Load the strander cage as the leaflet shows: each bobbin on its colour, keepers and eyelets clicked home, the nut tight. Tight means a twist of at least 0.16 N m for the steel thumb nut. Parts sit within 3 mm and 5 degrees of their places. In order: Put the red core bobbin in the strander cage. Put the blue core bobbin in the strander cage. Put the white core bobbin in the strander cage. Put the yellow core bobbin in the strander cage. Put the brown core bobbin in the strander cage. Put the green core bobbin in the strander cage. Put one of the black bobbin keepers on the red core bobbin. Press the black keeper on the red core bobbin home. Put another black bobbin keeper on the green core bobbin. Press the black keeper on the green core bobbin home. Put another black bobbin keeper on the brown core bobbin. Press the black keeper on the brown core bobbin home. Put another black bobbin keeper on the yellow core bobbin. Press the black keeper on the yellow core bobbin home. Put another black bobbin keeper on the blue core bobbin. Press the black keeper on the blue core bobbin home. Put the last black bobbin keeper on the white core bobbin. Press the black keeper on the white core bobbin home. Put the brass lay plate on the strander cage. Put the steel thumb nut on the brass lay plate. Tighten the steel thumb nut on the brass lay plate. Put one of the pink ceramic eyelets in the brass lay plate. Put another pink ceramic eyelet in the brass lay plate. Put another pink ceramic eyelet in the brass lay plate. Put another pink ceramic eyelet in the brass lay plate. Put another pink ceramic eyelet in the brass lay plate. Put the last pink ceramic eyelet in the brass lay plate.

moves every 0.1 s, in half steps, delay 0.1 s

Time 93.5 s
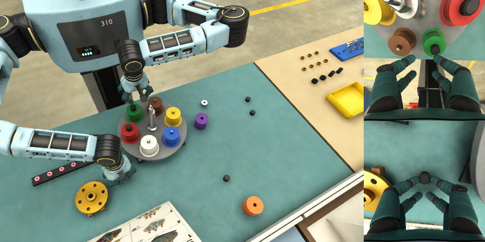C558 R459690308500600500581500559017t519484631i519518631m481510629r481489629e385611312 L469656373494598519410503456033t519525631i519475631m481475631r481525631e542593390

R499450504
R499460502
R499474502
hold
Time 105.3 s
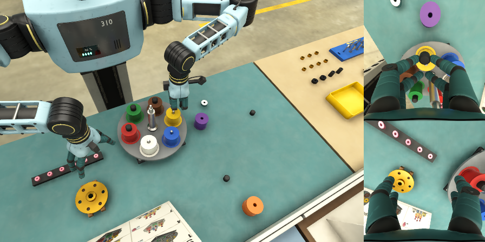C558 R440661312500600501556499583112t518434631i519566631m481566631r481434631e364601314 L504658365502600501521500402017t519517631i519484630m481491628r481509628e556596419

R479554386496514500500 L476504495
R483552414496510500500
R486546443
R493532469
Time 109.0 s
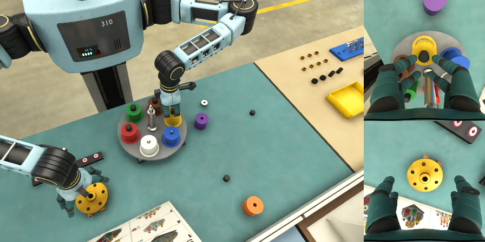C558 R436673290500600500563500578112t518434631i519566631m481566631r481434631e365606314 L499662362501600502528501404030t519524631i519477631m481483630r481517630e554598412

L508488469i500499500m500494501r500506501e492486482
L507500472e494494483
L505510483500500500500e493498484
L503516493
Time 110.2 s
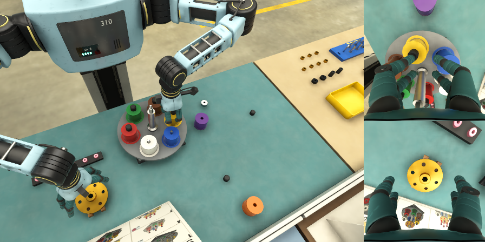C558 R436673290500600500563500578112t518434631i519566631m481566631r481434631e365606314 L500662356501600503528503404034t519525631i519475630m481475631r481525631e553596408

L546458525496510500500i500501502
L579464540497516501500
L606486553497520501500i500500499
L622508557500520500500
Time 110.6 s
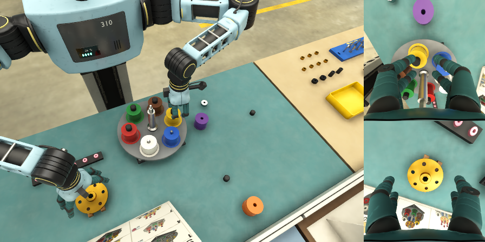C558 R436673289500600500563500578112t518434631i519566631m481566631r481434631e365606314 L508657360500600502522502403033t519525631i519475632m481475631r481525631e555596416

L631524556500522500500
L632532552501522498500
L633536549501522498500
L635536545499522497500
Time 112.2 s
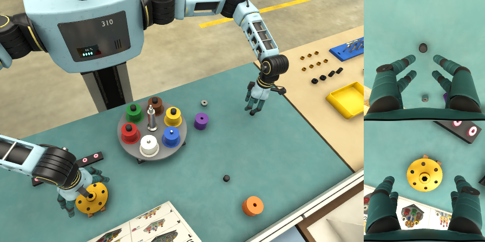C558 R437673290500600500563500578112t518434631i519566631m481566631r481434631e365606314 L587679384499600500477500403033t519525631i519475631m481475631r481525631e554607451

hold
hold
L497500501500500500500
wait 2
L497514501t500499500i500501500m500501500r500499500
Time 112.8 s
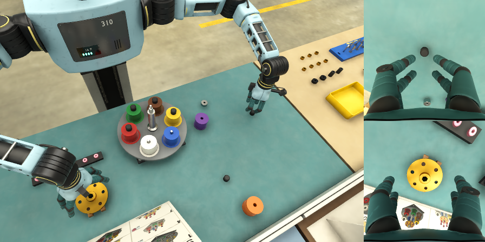C558 R437673290500600500563500578112t518434631i519566631m481566631r481434631e365606314 L588680384500600500476500403033t519525631i519475631m481475631r481525631e555607451

L496530500t499500500i500500501m500500501r500500501
L495544502m500500501
L495546502m500499500
L496538500
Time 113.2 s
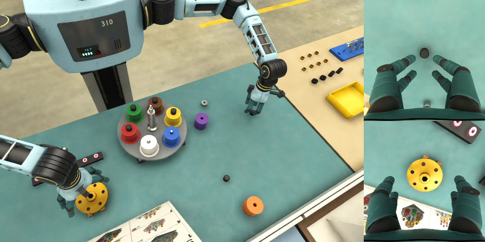C558 R437673290500600500563500578112t518434631i519566631m481566631r481434631e365606314 L588684384500600500476500403033t518524631i519475631m481475632r481525631e555608450

L497528501t501494500i500506499m500506499r500494499
L497516501t501490500m500509499
Lt500495500i500506499m500507500r500494499
L497502501t500495500i500505500m500505500r500495500
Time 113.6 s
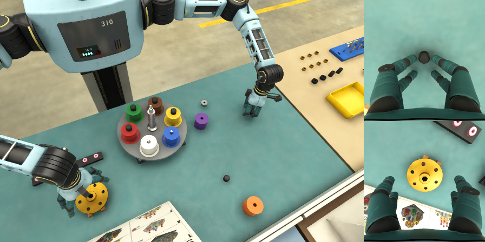C558 R437673290500600500563500578112t518434631i519566631m481566631r481434631e365606314 L588690384500600500476500403024t519519631i519479631m481479631r481521631e555608448

Li500504500m500504500r500495500
L497498501t501500500i500499500r500496500
L497494501t500497499i500505499m500504499r500497499
L497484501t500495498i500509497m500506498r500494498
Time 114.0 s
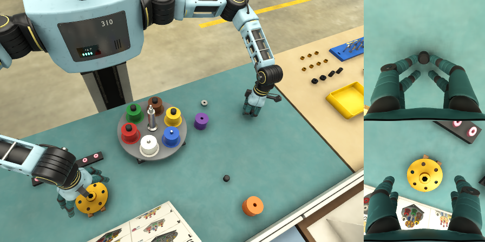C558 R437673290500600500563500578112t518434631i519566631m481566631r481434631e365606314 L588690384500600500476500403019t519516631i519481631m481485631r481516631e555608448

L497472501
L497456501t500494498i500509497m500505498r500495498
L497448501
L497458501
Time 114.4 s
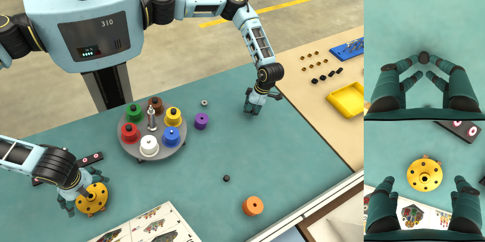C558 R437673290500600500563500578112t518434631i519566631m481566631r481434631e365606314 L588687384500600500476500403017t519516631i519482631m481490629r481510629e555608450

hold
L499488502
hold
hold
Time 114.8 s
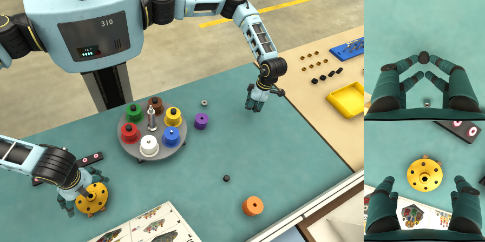C558 R437673290500600500563500578112t518434631i519566631m481566631r481434631e365606314 L587682384500600500476500403017t519516631i519482631m481492628r481509628e555607451

L497498501
hold
hold
L496498500
hold
L496498500
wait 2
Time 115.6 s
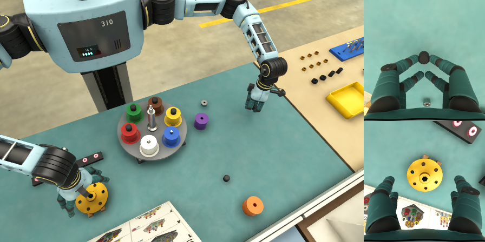C558 R437673290500600500563500578112t518434631i519566631m481566631r481434631e365606314 L587682384500600500476500403017t519516631i519482631m481492628r481509628e555607451

L480492492
L459484484500502500500
L428474469500504500500
L402466459500506500500
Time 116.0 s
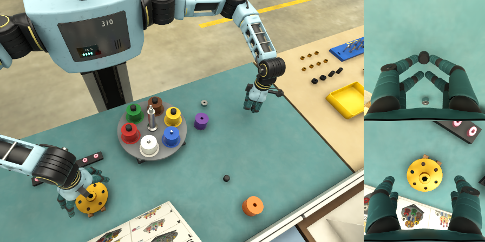C558 R437673290500600500563500578112t518434631i519566631m481566631r481434631e365606314 L584680382500600500475500403017t519516631i519482631m481492628r481509628e555607451

L384460452500508500500
L374458448500508500500
L369458444500508500500
L368458443500508500500
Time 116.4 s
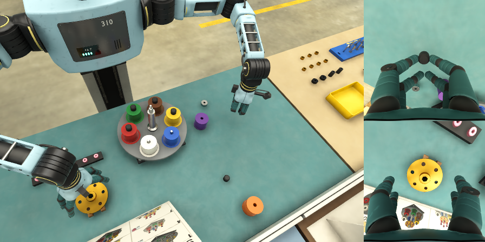C558 R437673290500600500563500578112t518434631i519566631m481566631r481434631e365606314 L566675375501600500472500404017t519516631i519482631m481492628r481509628e555607450

Re503500497 L366460442500508500500e512488438
L366460442500508500500e510486426
L366460442500508500500e508484415
L366462442500508500500e505482405
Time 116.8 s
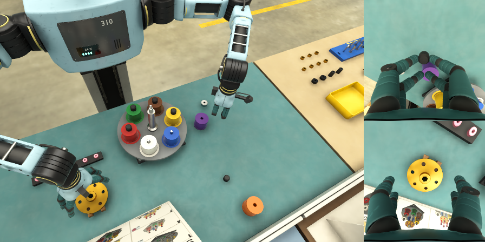C558 R437673290500600500563501578112t518434631i519566631m481566631r481434631e365606314 L545668365502600500468501405017t519516631i519482631m481492628r481509628e557605442

L368462443500508500500
L368464443500508500500
L366466442500508500500
L366466442499508502500
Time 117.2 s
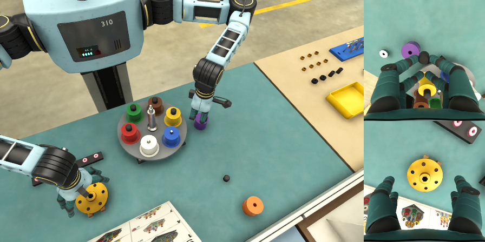C558 R437673290500600500563500578112t518434631i519566631m481566631r481434631e365606314 L525663356503600500463501407017t519515631i519482631m481492628r481509628e557603426

L368470443499508502500i501509497
L376476449e458480384
L398486458
L426498471
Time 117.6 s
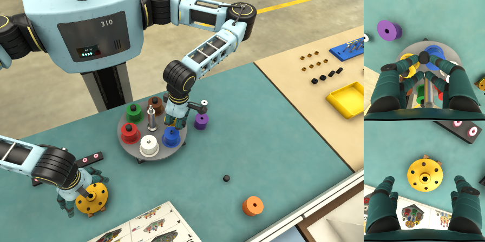C558 R436673289500600500563500578112t518434631i519566631m481566631r481434631e365606314 L504658346503600501460502408017t519515631i519482631m481492628r481509628e553600407

L457502483i501509497
L479502494i501509497
Li501509497
L497500501i501509497
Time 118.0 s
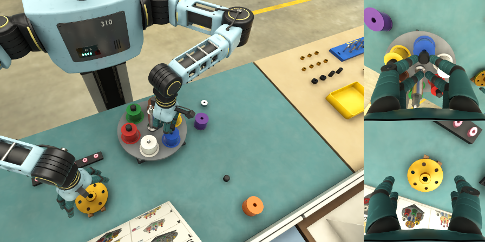C558 R436673289500600500563500578112t518434631i519566631m481566631r481434631e364606314 L497658343502600500460501409017t519515631i519482631m481492628r481509628e549599399

Li501509497
Li501509497
Li501509497
Li501509497
L501500503i502509497
L503500503i502509497
Li502509497
Li502509497
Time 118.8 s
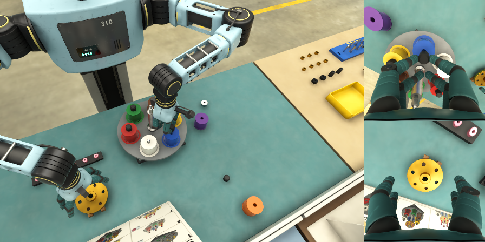C558 R436673290500600500563500578112t518434631i519566631m481566631r481434631e364606314 L497658343502600500460501409017t519515631i519482631m481492628r481509628e549599399

Li502509497
Li502509497
Li502509497
Li502509497
L499504504501500498500i502509497
L499512504503500499500i502509497
L499518504503500497500i502509497
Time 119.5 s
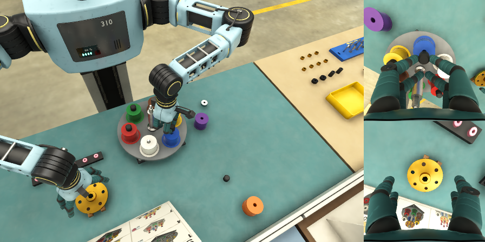C558 R436673290500600500563500578112t518434631i519566631m481566631r481434631e364606314 L497659343502600500460501409017t519515631i519482631m481492628r481509628e549599399

L499520504i502509497
L499522502i502509497
L499522502i502509497
L499520502i502509497
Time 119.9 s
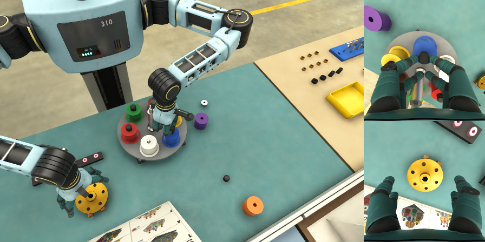C558 R436673289500600500563500578112t518434631i519566631m481566631r481434631e364606314 L497662343503600502460503409017t519515631i519482631m481492628r481509628e548600398

L499516504i502510497
L499510502i502510497
Li502509497
L499502502i502509497
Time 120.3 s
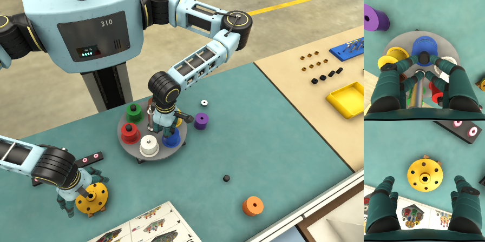C558 R436673289500600500563500578112t518434631i519566631m481566631r481434631e364606314 L497665344504600502460503409017t519516631i519482631m481492628r481509628e548601397

Li502509497
Li502509497
Li502509497
Li502509497
Lt500497499i501505498
L501496503t500501500i500501500
Lt500502500i500498500m500498500r500502500
Lt500504500i500496500m500495500r500505500
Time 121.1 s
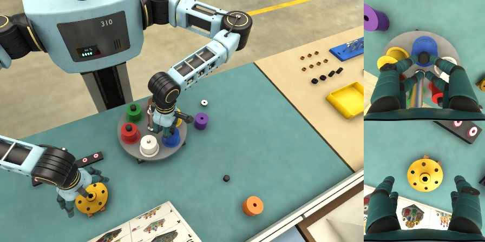C558 R436673289500600500563500578112t518434631i519566631m481566631r481434631e364606314 L497665344504600502460503409018t519516631i519482631m481492628r481509628e548602397

L499490502t500508500i500491500m500488501r500511501
L497478501i500493500m500487502r500512502
L494470493i500497500m500489502r500510502
L488470480m500493502r500507502
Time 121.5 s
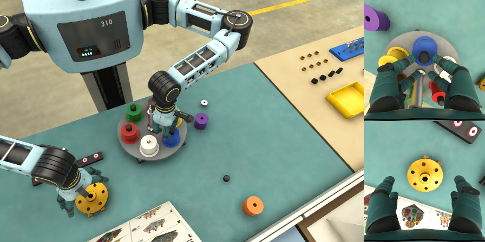C558 R436673290500600500563500578112t518434631i519566631m481566631r481434631e364606314 L497664343503600502460503409032t519524631i519475631m481483629r481518629e548601397

L485482473m500496501
L486494471
L489506478
L496514490r500501500
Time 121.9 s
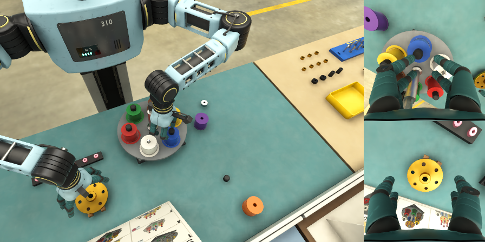C558 R436673289500600500563500578112t518434631i519566631m481566631r481434631e364606314 L495660340504600502460503409034t519525631i519475631m481476631r481524631e546600394

L499518497m500499500
L499516502
L499516502
hold
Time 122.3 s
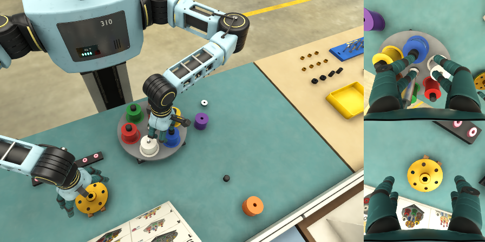C558 R436673290500600500563500578112t518434631i519566631m481566631r481434631e364606314 L495662338504600502460503409034t519525631i519475630m481475631r481525631e545600392

hold
Li500500502
hold
hold
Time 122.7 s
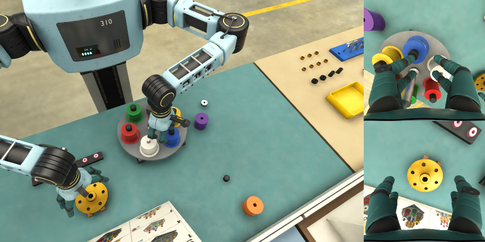C558 R436673290500600500563500578112t518434631i519566631m481566631r481434631e365606314 L495662338505600502460504409034t519525631i519475630m481475631r481525631e545600392

L506488502
L514468497499498504500i500501502
L546458486499496504500i500500502
L577460475497492503500i500501500
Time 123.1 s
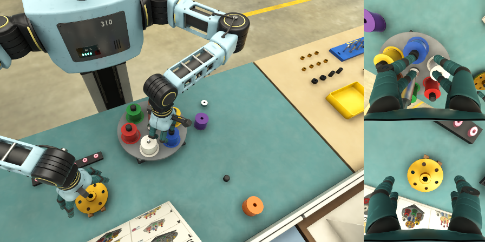C558 R436673289500600500563500578112t518434631i519566631m481566631r481434631e365606314 L496660337504600502460504408034t519525631i519475632m481475631r481525631e545600393

L602482465497492503500i500500499
L618502458497490501500
L622526454499490502500
L621542451499490502500
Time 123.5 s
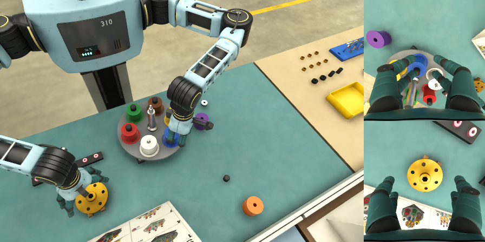C558 R436673290500600500563500578112t518434631i519566631m481566631r481434631e364606314 L512657331502600501464502407034t519525631i519475631m481475631r481525631e548600397

L615554449497490501500
L612560445498490499500
L610560440496490499500
L606558434496490499500
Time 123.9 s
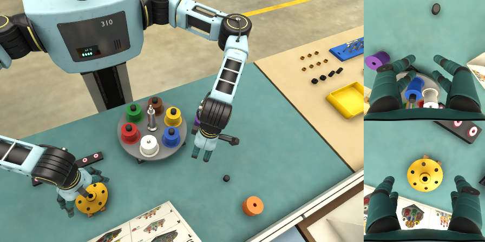C558 R436673290500600500563500578112t518434631i519566631m481566631r481434631e364606314 L530665322500600502470502405034t519525631i519475631m481475631r481525631e548604397

L597558433496490499500
L587560438496490499500
L563556454
L539548472
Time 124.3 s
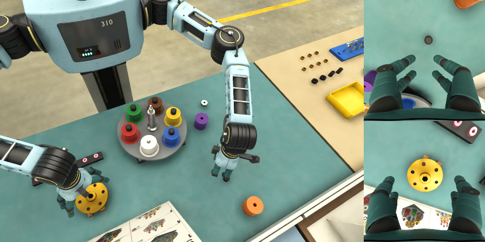C558 R436673289500600500563500578112t518434631i519566631m481566631r481434631e364606314 L546675312499600501475501403034t519525631i519475631m481475631r481525631e542609389

L518534488
hold
hold
hold
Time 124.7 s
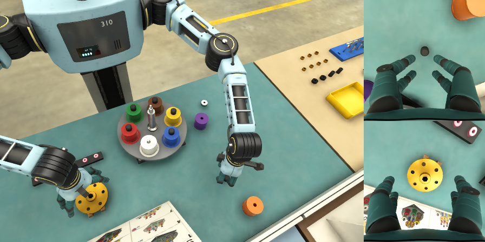C558 R436673290500600500563500578112t518434631i519566631m481566631r481434631e364606314 L549680309500600500476500403034t519525631i519475631m481475631r481525631e538612384

hold
hold
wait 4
L497514503t500499500
L497530503
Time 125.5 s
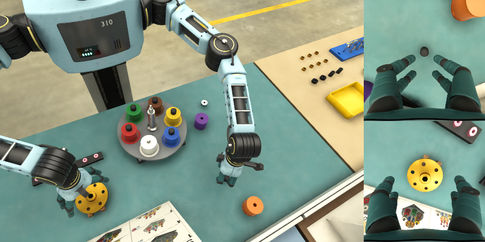C558 R436673290500600500563500578112t518434631i519566631m481566631r481434631e364606314 L549680309500600500476500403034t519525631i519475631m481475631r481525631e538612384

L497542503
L497546503
L497538503500500500500
L499528504t500494500i500506500m500505500r500494500
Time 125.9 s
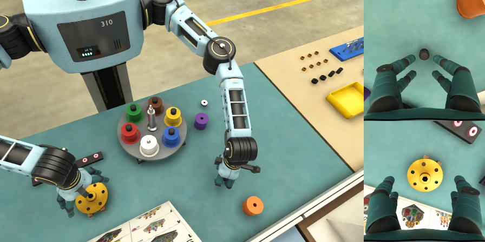C558 R436673289500600500563500578112t518434631i519566631m481566631r481434631e364606314 L549687309500600500476500403033t519524631i519475631m481475631r481525631e536615383

L499516504t500498500i500502500m500501500r500498500
L499510504t500496499i500507498m500507499r500492498
Lt500495500i500505500m500504500r500495500
Lt500496500m500504500
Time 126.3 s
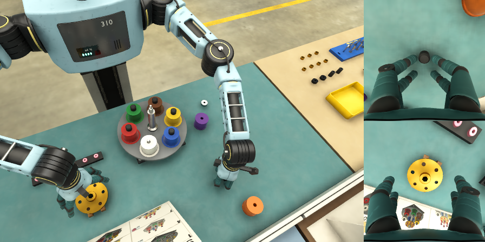C558 R436673290500600500563500578112t518434631i519566631m481566631r481434631e364606314 L549690309500600500476500403024t519520631i519480630m481479631r481520630e535617383

L499496504t500496501i500503501m500503501r500497501
L499492504t500501500i500499500m500504500r500496500
L499484504m500504500
L499472502t500496499i500505499m500503499r500496499
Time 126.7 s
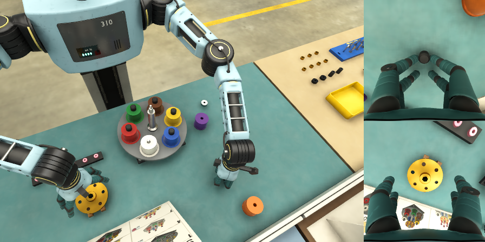C558 R436673289500600500563500578112t518434631i519566631m481566631r481434631e364606314 L549690309500600500476500403021t519518631i519481631m481483631r481515631e536617383

L499456502t500493498i500510497m500506497r500493497
L499448504
L499458504t500494498i500509497m500505498
L499474504
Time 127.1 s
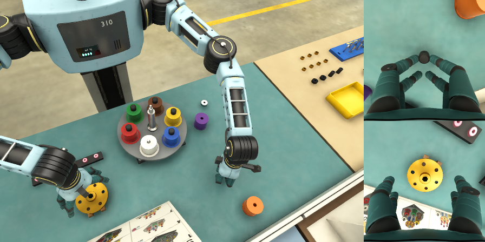C558 R436673289500600500563500578112t518434631i519566631m481566631r481434631e364606314 L549683309500600500476500403017t519516631i519483631m481489628r481509629e537614384

Li500509497m500501500r500499500
hold
hold
L481488510
L459478516
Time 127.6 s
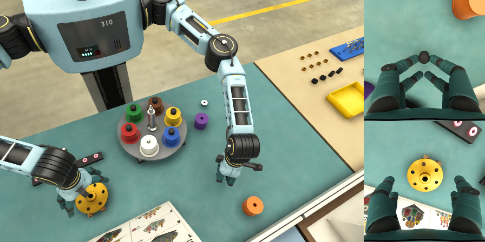C558 R436673289500600500563500578112t518434631i519566631m481566631r481434631e364606314 L549681309500600500476500403017t519516631i519483631m481490628r481508628e538613384

L430460526e526470527
L404448535
L384440542
L374438547503500499500
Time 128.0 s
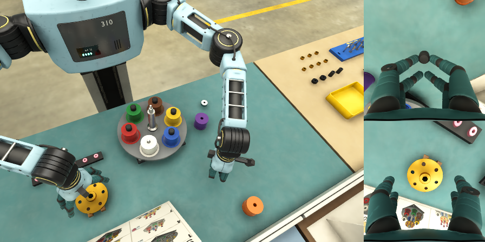C558 R436673290500600500563500578112t518434631i519566631m481566631r481434631e364606314 L540676312501600499476500403017t519516631i519483631m481490628r481508628e542609388

L368440546
L365444548
L363448547
L360454548503500499500
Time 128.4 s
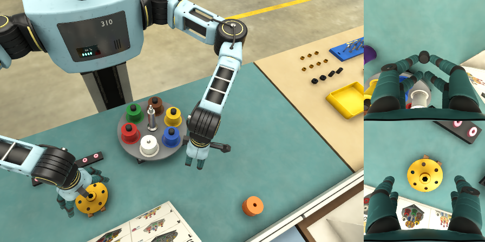C558 R436673290500600500563500578112t518434631i519566631m481566631r481434631e364606314 L519667318502600500476500403017t519516631i519483631m481490628r481508628e544604391

L360458550
L359462552
L362468551500500500500
L369476549500500500500
